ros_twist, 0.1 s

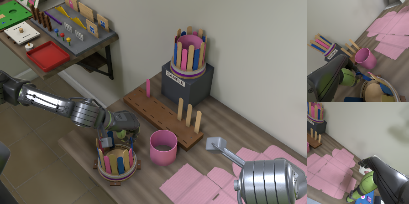R 452 -319 399, 0 0 -100, 100 0 0, 96, tips 15 -12 123, 21 106 124, 4 106 125, -13 107 122, -28 104 102. L 488 135 113, 11 -2 -99, -95 30 -11, 0, tips 16 -40 124, 16 -53 125, 6 -45 63, -10 -43 56, -22 -42 51. Base. Camera 72 -393 1015, 48 49 -73, 71 -70 0

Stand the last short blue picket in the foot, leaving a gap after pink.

right_twist: {linear: {x: 0.000, y: 0.000, z: 0.000}, angular: {x: 0.00, y: 0.00, z: 0.00}}
right_gripper: {position: 0.096}
right_thumb: {thumb_x: 0.000, thumb_y: 0.000, thumb_z: 0.000}
right_index: {index_x: 0.000, index_y: 0.000, index_z: 0.000}
right_middle: {middle_x: 0.000, middle_y: 0.000, middle_z: 0.000}
right_ring: {ring_x: 0.000, ring_y: 0.000, ring_z: 0.000}
right_little: {little_x: 0.000, little_y: 0.000, little_z: 0.000}
left_twist: {linear: {x: 0.000, y: 0.000, z: 0.000}, angular: {x: 0.00, y: 0.00, z: 0.00}}
left_gripper: {position: 0.001}
left_thumb: {thumb_x: -0.010, thumb_y: 0.030, thumb_z: 0.010}
left_index: {index_x: -0.010, index_y: -0.030, index_z: 0.010}
left_middle: {middle_x: 0.000, middle_y: 0.000, middle_z: 0.000}
left_ring: {ring_x: 0.000, ring_y: 0.000, ring_z: 0.000}
left_little: {little_x: 0.000, little_y: 0.000, little_z: 0.000}
cmd_vel: {linear: {x: 0.000, y: 0.000}, angular: {z: 0.00}}
